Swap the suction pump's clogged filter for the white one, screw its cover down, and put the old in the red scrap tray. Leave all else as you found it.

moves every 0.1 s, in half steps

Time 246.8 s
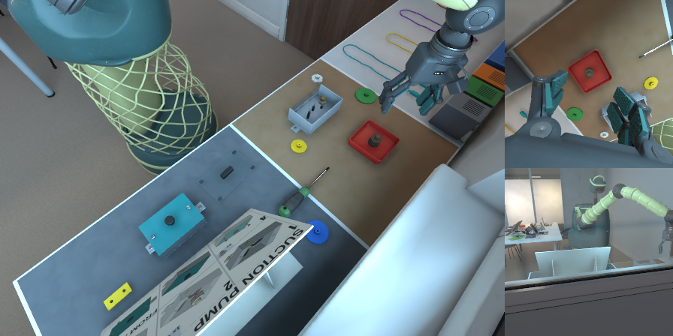C562 R592616353500600500400500506080e490513397

hold
hold
hold
hold
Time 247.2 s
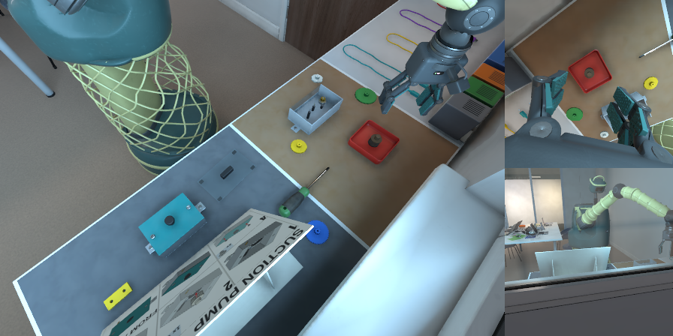C562 R592616353500600500400500506080e490513397

hold
hold
hold
hold
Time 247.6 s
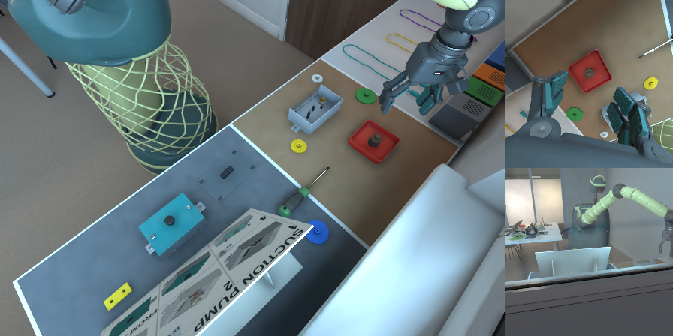C562 R592616353500600500400500506080e490513397

done
